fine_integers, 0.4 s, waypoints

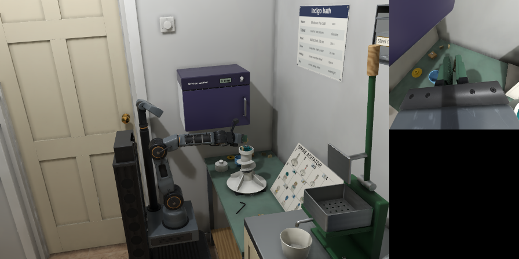R 503 81 231, 85 44 -30, 50 -85 16, 11. Base. Camera 8 -1577 963, 12 93 -36, 99 -15 -6
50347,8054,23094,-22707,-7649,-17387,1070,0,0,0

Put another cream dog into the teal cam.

48438,1227,27721,-26274,-6123,-13895,664,-1,0,0
